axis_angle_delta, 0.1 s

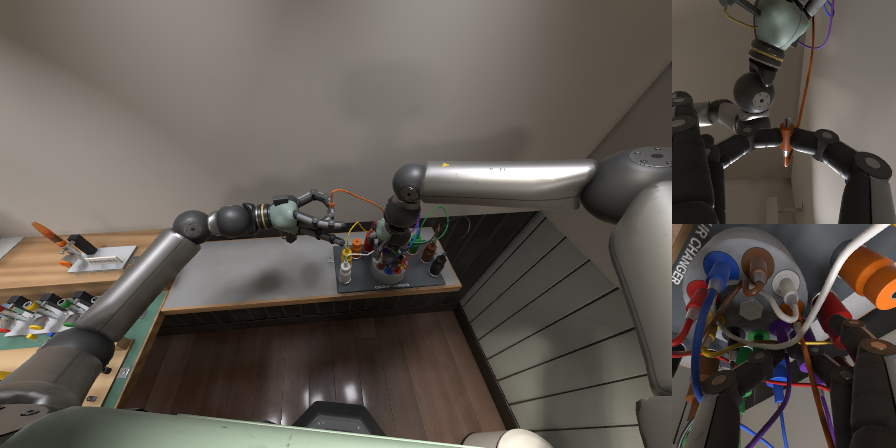R 600 -121 949, 35 -6 -93, 48 87 13, 0, tips 0 -8 144, 23 50 152, 0 10 147, -23 56 150. L 538 45 1146, 24 -97 4, 97 24 4, 4, tips 0 14 128, 23 -88 141, 0 -8 130, -23 -78 145. Base. Camera 136 7 1512, 69 6 -72, 8 -100 0

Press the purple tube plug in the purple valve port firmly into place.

right position: 0.0 0.0 0.0; rotation: 0.49 -0.23 -0.84 0.1; gripper: 0.0; thumb: 0.0 1.9 -1.1; index: 0.0 -0.5 -0.1; middle: 0.0 -2.2 -1.1; ring: 0.0 -0.4 0.0
left position: 0.0 0.0 0.0; gripper: 0.0; thumb: 0.0 -1.5 -0.9; index: 0.0 -0.2 -0.1; middle: 0.0 2.6 -2.4; ring: 0.0 -0.1 0.0
base: 0.0 0.0 0.0
